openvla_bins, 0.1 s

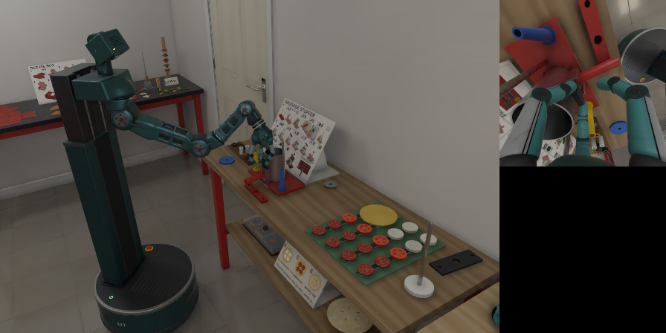R 55 -25 1740, 2 89 46, -90 -19 40, 38, tips 0 -21 155, 30 17 152, -24 14 154. Base. Camera 906, -5 -89 -46

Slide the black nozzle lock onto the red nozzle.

128 129 128 129 126 129 42 128 128 128 128 128 128 128 128 128 128 128 128
